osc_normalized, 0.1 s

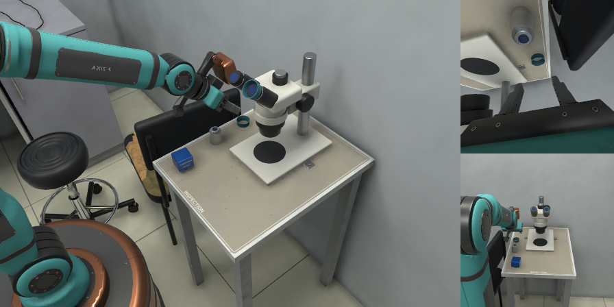R 612 287 105, 61 30 -74, -46 89 -2, 58. Camera 516 -572 777, 7 70 -71, 99 -16 -5

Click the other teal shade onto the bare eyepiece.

[0.020, 0.015, -0.043, -0.003, 0.019, 0.001, -0.05]
